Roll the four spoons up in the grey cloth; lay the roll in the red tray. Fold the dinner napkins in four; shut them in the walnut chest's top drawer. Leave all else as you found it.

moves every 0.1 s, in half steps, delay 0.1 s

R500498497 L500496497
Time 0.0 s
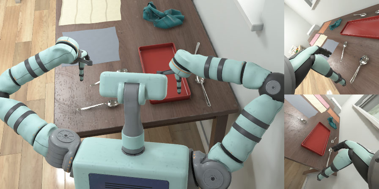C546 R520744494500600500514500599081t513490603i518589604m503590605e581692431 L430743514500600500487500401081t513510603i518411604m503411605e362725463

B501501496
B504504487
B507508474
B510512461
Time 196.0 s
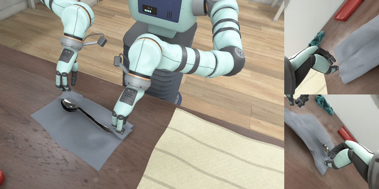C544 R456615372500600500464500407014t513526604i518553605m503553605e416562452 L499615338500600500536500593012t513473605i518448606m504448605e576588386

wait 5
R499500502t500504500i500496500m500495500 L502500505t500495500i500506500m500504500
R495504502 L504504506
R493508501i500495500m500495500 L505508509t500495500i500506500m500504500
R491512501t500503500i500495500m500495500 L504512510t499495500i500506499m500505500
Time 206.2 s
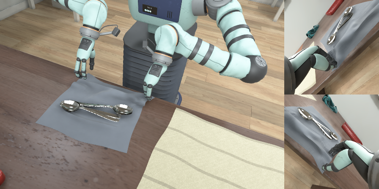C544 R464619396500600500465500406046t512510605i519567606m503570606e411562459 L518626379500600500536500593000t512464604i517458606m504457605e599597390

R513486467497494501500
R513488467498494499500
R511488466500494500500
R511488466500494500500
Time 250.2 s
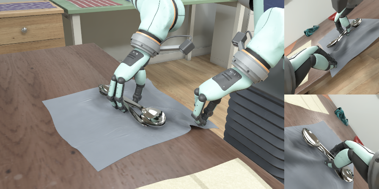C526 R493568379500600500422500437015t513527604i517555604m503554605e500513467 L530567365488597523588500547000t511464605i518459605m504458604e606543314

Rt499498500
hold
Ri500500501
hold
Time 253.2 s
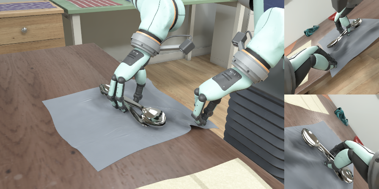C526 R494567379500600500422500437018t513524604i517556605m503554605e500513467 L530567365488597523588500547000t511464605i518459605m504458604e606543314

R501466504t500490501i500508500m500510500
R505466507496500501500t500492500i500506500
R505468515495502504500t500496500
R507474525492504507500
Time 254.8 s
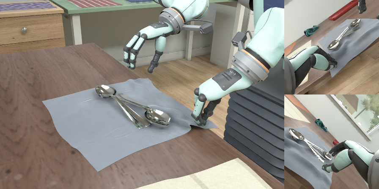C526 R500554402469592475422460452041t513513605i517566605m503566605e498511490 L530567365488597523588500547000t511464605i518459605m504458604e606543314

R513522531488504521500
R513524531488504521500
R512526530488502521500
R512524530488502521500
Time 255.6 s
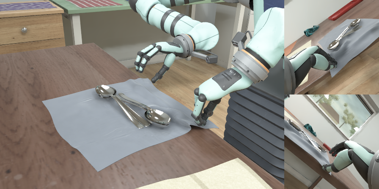C526 R504565414443573463436432465041t513513605i517566605m503566605e501530496 L530567365488597523588500547000t511464605i518459605m504458604e607543314

R502530506e505522502
R501524502e503512497
R502512499e502506495
R502504499e501502496
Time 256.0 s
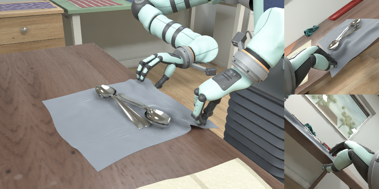C526 R504571415440570462438429467041t513513605i517566605m503566605e503537498 L529567365488597523588500547000t511464605i518459605m504458604e606543314

Re499500498
hold
hold
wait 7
R500500500
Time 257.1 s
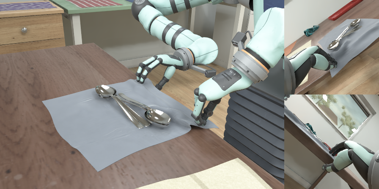C526 R504572415440570462438429466041t513513605i517566605m503566605e503537497 L529567365488597523588500547000t511464605i518459605m504458604e606543314

hold
R503496501
hold
hold
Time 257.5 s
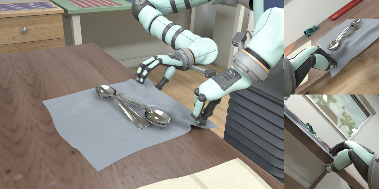C526 R504572415440570462438429466041t513513605i517566605m503566605e503537497 L529567365488597523588500547000t511464605i518459605m504458604e606543314

hold
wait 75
R502500499500502500500
R503502501
R505500502
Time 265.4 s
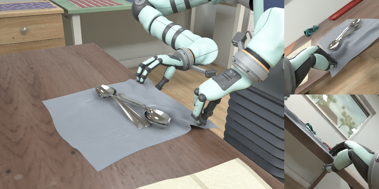C526 R504572415440570462438429467041t513513605i517566605m503566605e503538497 L530567365488597523588500547000t511464605i518459605m504458604e606543314

R508500504499500503500
R508500504
R508498504499500503500m500499500
R508498506499500503500i500499500e509516507
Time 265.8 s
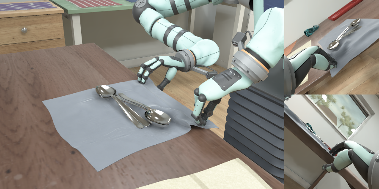C526 R505573416439570462438428467042t513513605i518566605m503567605e503539497 L530567365488597523588500547000t511464605i518459605m504458604e606543314

R508498506499500503500m500498500e510518511
R508498506499500503500
R508500506499500503500
R508500504499500503500
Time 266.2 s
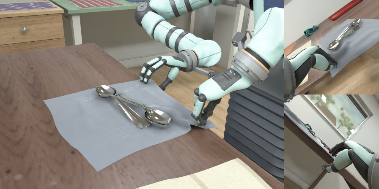C526 R507573417438568461440427468041t513513605i518566605m503566605e505542499 L530567365488597523588500547000t511464605i518459605m504458604e607543314

R505498502499500503500
R503498503m501498500
R503498501
hold
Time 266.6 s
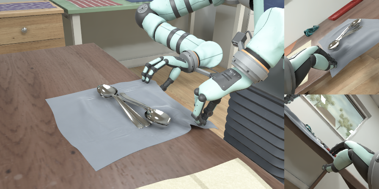C526 R508573417437567461441426469041t513513605i518566605m503566606e506544500 L529567365488597523588500547000t511464605i518459605m504458604e607543314

Rm500497499
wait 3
Ri501499500
Lt502496499i500503499
Rm499497500 L503498501498498501500t502503500i500496501m500493501
L503494503497498503500t502514500i501485501m500485501
L506490504495500504500t501519500i500480500m500480501
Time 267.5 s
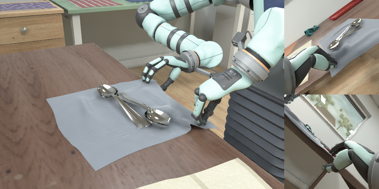C526 R508573417437567461441426469041t513513605i518566605m504566605e506544499 L530567365487597522588501548000t511465605i518457606m504455605e606543314

L506486504494500506500i500483499
Ri499499499 L508488506491500510500i499489499
L511492507488500513500
L513494508484498516500
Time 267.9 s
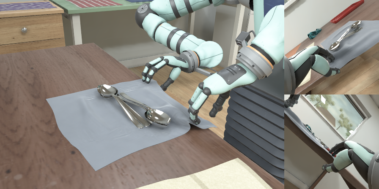C526 R508573417437567461441426469040t513513605i518565605m503566605e506544499 L531565366481597516588509547032t512483605i518438605m504438605e606543314

Rm500498499 L513498508481498519500
Ri500500501 L513498508481498519500
L513500508481498519500
Ri500500501 L512502509482498521500
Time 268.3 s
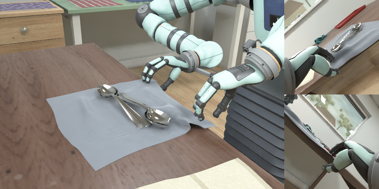C526 R508573417437567461441426469041t513513605i518565605m503566605e506544499 L533565367468595503584528546034t512483605i518437605m504437605e607547316

L509502507482498521500
L508504506484498520500
L508506506484498520500
Rm501498500 L508506506482498521500
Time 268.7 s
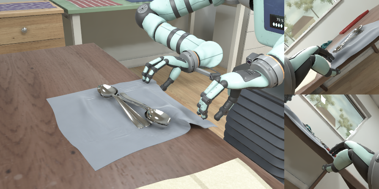C526 R508573417437567461441426469041t513513605i518566606m503565605e506544499 L534566368453588490578546543034t512483605i518437605m504437605e610553318

L506506506482496521500e506514504
Ri500500499 L506506504485496522500
L505504502485498522500
L503506501484498520500
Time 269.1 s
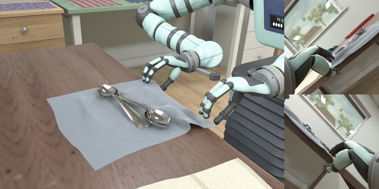C526 R508573417437567461441426469041t513513605i518566605m504565605e506544500 L535568368440577478568564537034t512483605i518437605m504437605e611557320

L500506500485498522500
L500506500485498524500e497504503
Rm499498500 L498508501486498522500
Ri500500501 L497508499486498522500
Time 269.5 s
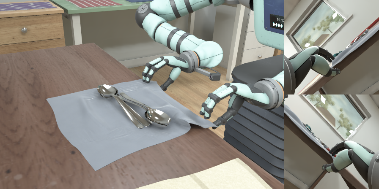C526 R508573417437567461441426469041t513513605i518566605m504566605e506544499 L535569368428562469555578530034t512483605i518437605m504437605e612559321

L497506499486498522500
L498504501489498517500
Rm500498500 L500502500493498511500
L500500500498500505500
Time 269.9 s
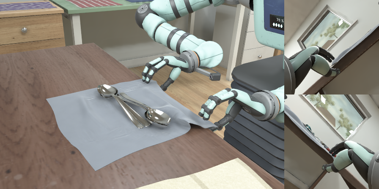C526 R508573417437567461441426469041t513513605i518566606m503566605e506544499 L534571368421548463543588523034t512483605i518437605m504437605e612561323

hold
Ri500499499
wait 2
L500496500502500495500
L497496499505500490500e494490496
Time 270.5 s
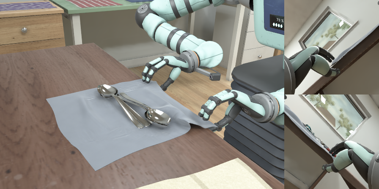C526 R508573417437567461441426469041t513513605i518565605m503566605e506544499 L534571367420547463541588522034t512483605i518437605m504437605e612561323

L494498496508500487500
L494498496509500484500
Ri500500501m501498500 L494500496507500485500
L496500495506500487500
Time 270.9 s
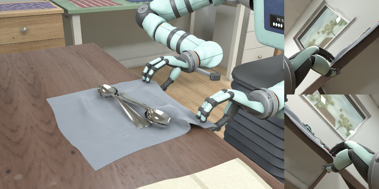C526 R508573417437567461441426469041t513513605i518565605m503566605e506544499 L532571367425557466550582527034t512483605i518437605m504437605e611560322

L499504498506500492500
L501506502502500495500
L503504503501500497500
L508500504
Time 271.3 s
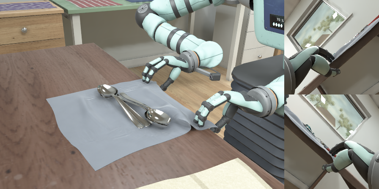C526 R508573417437567461441426469041t513513605i518566606m504566605e506544500 L532573366429563468556578530034t512483605i518437605m504437605e612559322

L510500505499500503500
Ri500500499m499498499 L510500505i500501500m500501500
L508500504499500503500m500502500
Ri500499499 L506500504499500503500
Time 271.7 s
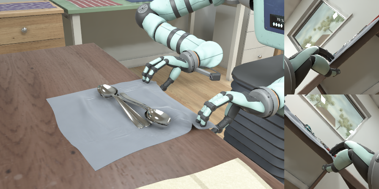C526 R508573417437567461441426469041t513513605i518566606m504566605e506544500 L533573367429562468555578530035t512483605i518436606m504436606e613560322

Li500502500e496496499
Ri500500501m500498500 L503498501i500503499m500503499
Lm500504499
hold
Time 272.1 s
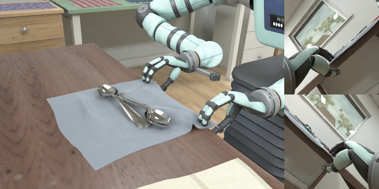C526 R508573417437567461441426469041t513513605i518566605m503566605e506543499 L534573367428561467554579529035t512484605i518436606m504436606e612560322

hold
hold
Li500503500m500504499
Rt500504500i500495500m500495500 Lt500496500i500504501m500505500
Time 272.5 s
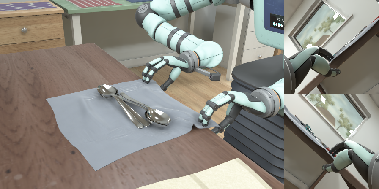C526 R508573417437567461441426469041t513513605i518566606m503566605e506544499 L534573368428561467554579529034t512484605i518437605m504436605e612560322

R503496501499500503500t500505500i500494500 L500498500499500503500t500495500i500504500m500506500
R503496501497500503500t500505500i500494500m500495500 L500496500t500495500i500505500
R500496500498500505500t500505500i500493500m500494500 L500496500499500503500t500495500i500507500m500506500
R500496500496500506500t500504500i500492500 L502496499497500503500t500495500i500506500m500501499
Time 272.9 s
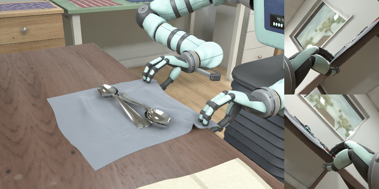C526 R508573417435565460443424470034t513517605i518563606m503563606e506544500 L534573367427560467553580529027t512479605i518440606m504439606e612560322

R503494501496500506500t500504500i500492500m500494500 L503496501498500505500t500496500i500507500
R503494501498500507500t500504500i500491499m500493499 L501494502498500505500t500496500i500508499
R502494499496500508500t500505500i500490499m500494499 L500494500498500505500t500495500i500508499
R502494499496500506500t500505500i500490499m500494500 L500494500t500495500i500508499
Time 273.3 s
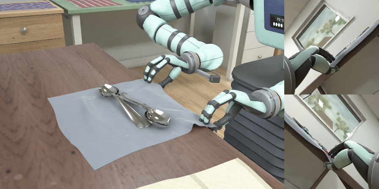C526 R508572417432560458447420471023t513522605i518556606m503557606e506545499 L534572368425557466550582527019t513474605i518445606m504440605e612560322

R501494502496500506500t500505500i500492499m500494500e506512504 L502494499497500503500t500495500i500507500
R501496502498500507500t500505500i500492499m500495500e507514508 L502494499498500505500t500495500i500506500
R500494500498500507500t500505500i500493500m500494500e503508503 L500494500498500505500t500495499i500507499
R500494500496500506500t500505500i500494500m500494500e501502497 L501494502497500503500t500495500i500508499
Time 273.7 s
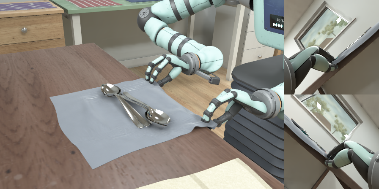C526 R508571417429556457451417473009t513527605i518547606m503551606e507547500 L534571367423554465547584526011t513469605i518452606m504439605e612560322

R503494501496500506500t500506500i500494499m500494500e501500497 L501494502497500503500t500495500
R503494501496500508500t500506500i500494498m500493499 L503494501498500505500t500495500i499507498
R502494499496500506500t500506500m500493499 L503494501t500493499i499507498
R500494500497500503500t500507499m500493499 L500496500499500503500i499504499
